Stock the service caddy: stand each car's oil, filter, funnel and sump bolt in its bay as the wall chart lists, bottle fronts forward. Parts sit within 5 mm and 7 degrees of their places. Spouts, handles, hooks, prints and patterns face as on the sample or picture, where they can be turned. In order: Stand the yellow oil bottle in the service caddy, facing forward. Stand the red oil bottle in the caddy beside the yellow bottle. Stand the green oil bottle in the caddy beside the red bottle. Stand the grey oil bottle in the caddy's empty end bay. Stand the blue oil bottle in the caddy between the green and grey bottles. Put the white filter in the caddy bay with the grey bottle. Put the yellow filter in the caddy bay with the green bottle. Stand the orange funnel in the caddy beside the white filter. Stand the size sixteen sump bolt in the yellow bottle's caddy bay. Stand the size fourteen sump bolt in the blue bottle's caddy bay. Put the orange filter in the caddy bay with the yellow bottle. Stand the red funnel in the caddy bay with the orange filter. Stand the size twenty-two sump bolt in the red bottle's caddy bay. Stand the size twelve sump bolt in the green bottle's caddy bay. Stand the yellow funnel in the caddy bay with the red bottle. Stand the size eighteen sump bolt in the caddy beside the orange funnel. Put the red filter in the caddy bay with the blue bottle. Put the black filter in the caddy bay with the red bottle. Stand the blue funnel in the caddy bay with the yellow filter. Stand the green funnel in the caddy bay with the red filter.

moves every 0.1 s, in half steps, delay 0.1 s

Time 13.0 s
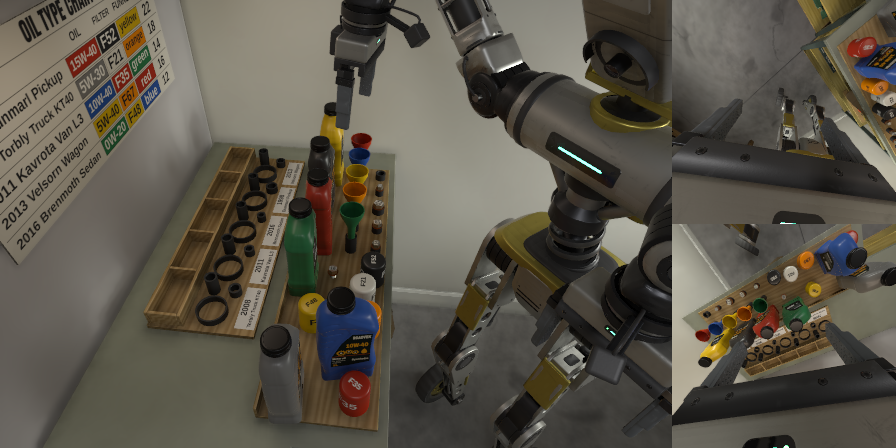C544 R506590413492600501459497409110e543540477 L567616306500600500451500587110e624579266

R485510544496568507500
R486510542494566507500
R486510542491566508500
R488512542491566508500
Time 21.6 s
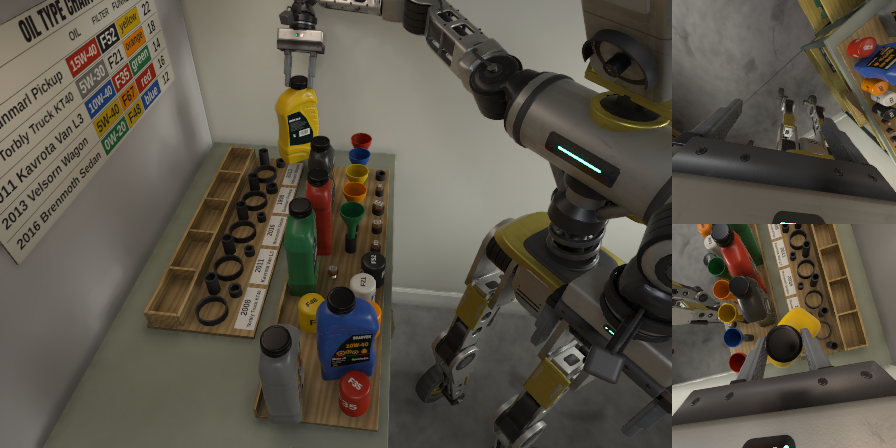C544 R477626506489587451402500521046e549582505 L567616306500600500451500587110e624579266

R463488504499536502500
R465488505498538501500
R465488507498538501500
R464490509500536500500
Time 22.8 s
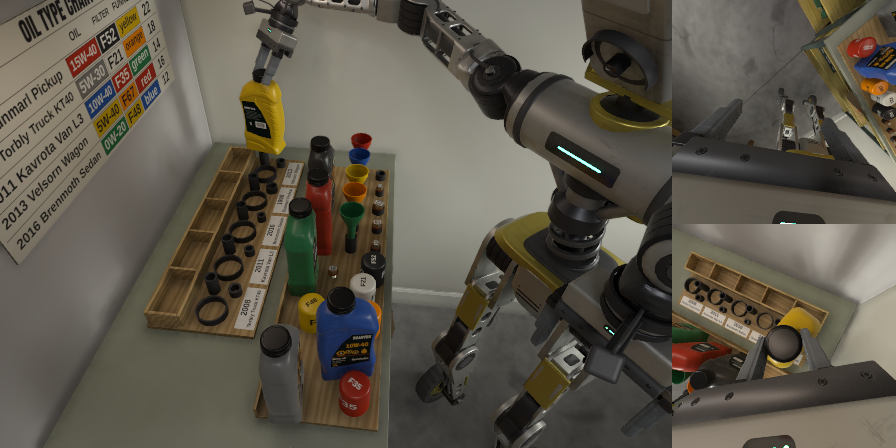C544 R452624511456587477453500588046e546582504 L567616306500600500451500587110e624579266

R469496508500538500500
R469498508500538500500
R471498508499536502500
R471498506499536504500
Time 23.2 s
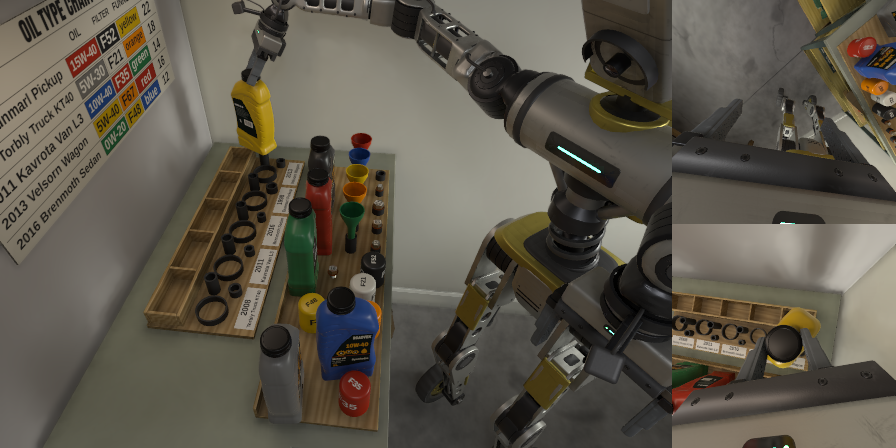C544 R445625513452587491481500598046e542583502 L567616306500600500451500587110e624579266

R473498507499538502500
R474500505499538502500
R472502504499536502500
R474502503499536502500
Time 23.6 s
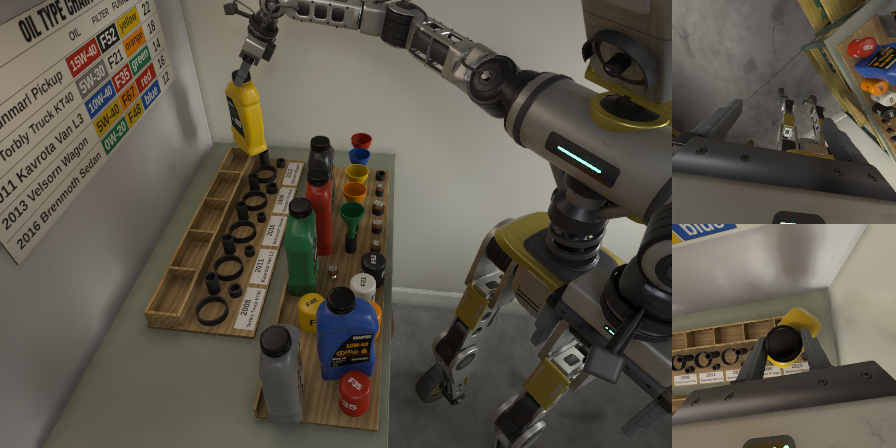C544 R438626515451587507514500599046e534592499 L567616306500600500451500587110e624579266

R477502502499538502500
R479502502499538502500
R481506501499536502500
R481508501501536502500
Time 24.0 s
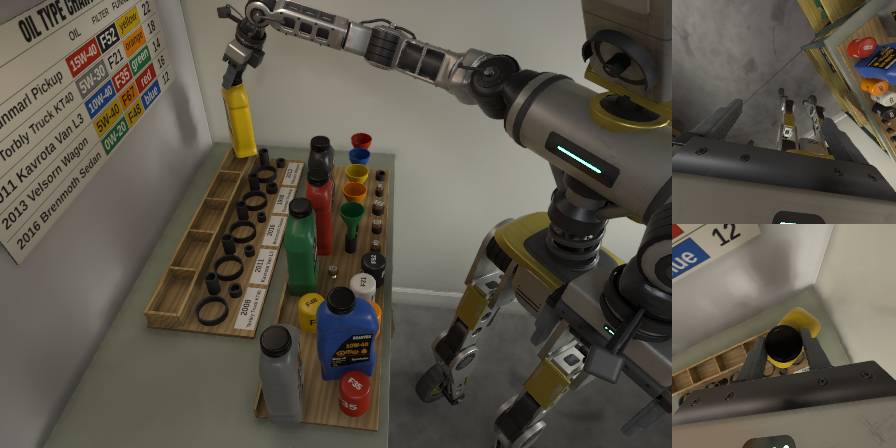C544 R433628515454587519539500592046e527599493 L567616306500600500451500587110e624579266

R481508501501538502500
R481508501499536502500
R479506502500534500500
R481504501502528501500
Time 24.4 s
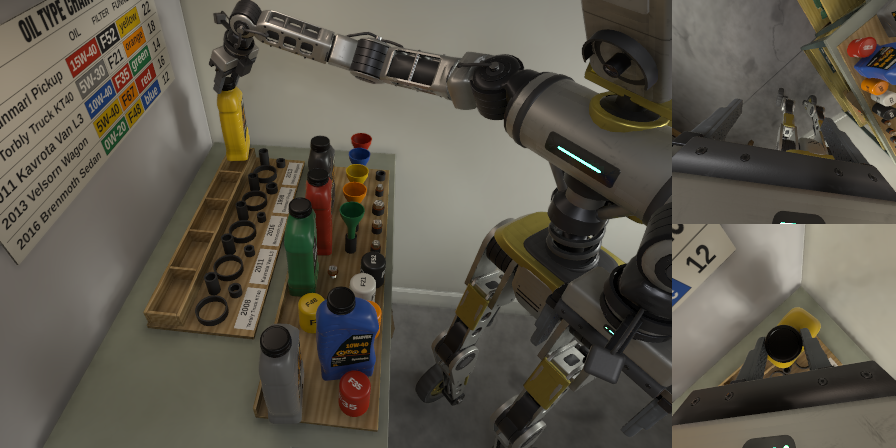C544 R429632516461587531563501577046e519602485 L567616306500600500451500587110e624579266

R488500499502520501500
R493496502502512501500
hold
hold
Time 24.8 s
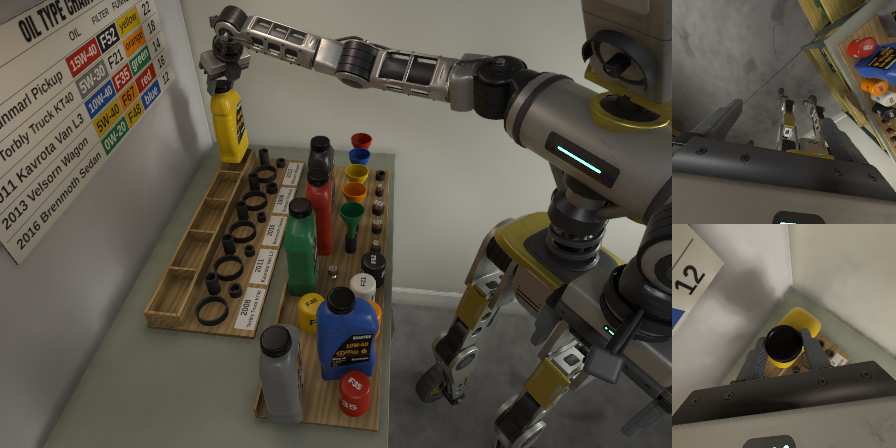C544 R425634517467587538576500565046e512599475 L567616306500600500451500587110e624579266

hold
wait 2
R502492499
hold
hold
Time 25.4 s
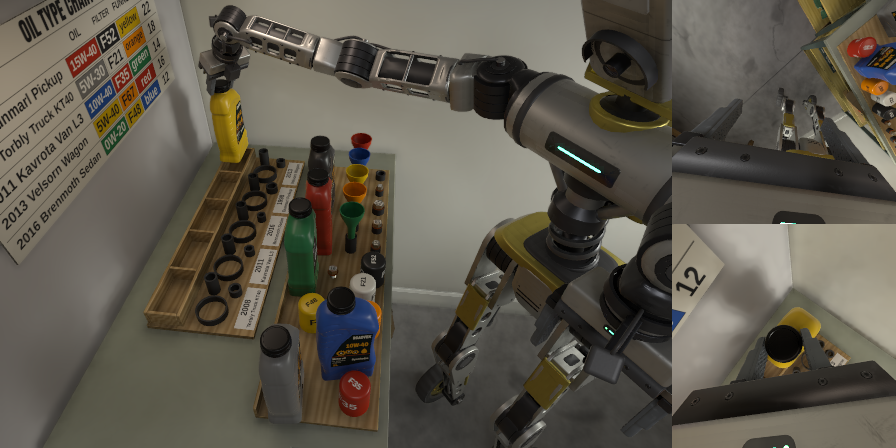C544 R426633516467587538575500566046e512599476 L567616306500600500451500587110e624579266

hold
R502500499
R502508499
R501518498
R501524498
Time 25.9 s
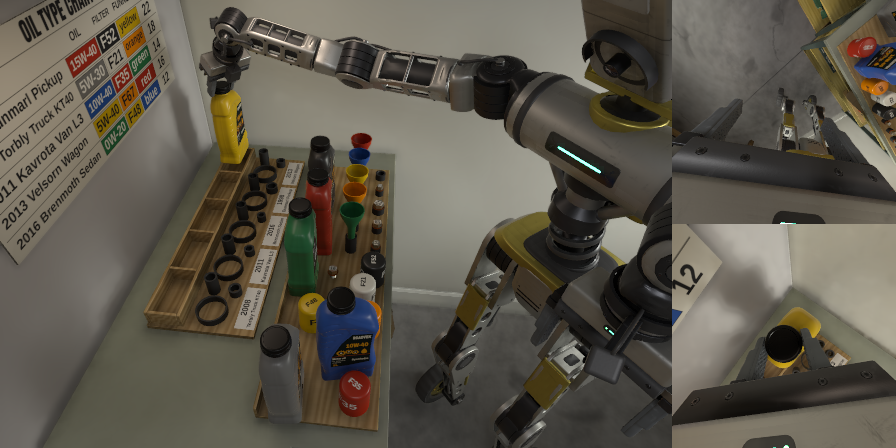C544 R426636516467587538575500566046e512601476 L567616306500600500451500587110e624579266

R502528499502500501500
R502528499
R500526500
R502522501
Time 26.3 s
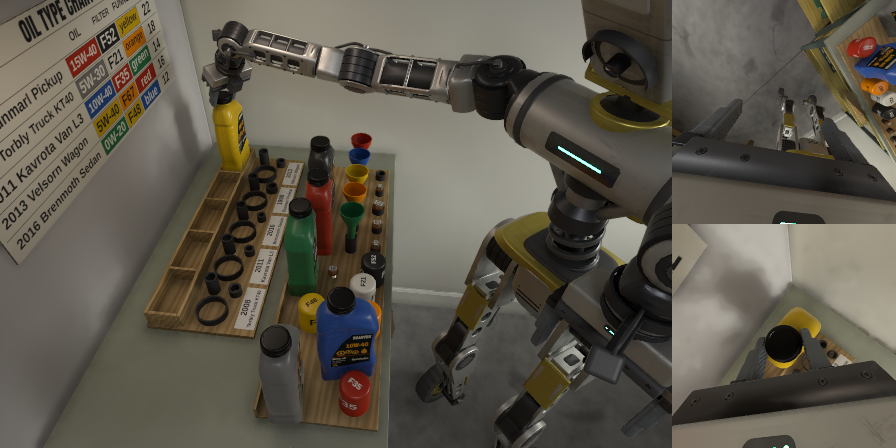C544 R426643516467586538575500566046e513604477 L567616306500600500451500587110e624579266

R502516499
R502506499
R501498498
hold
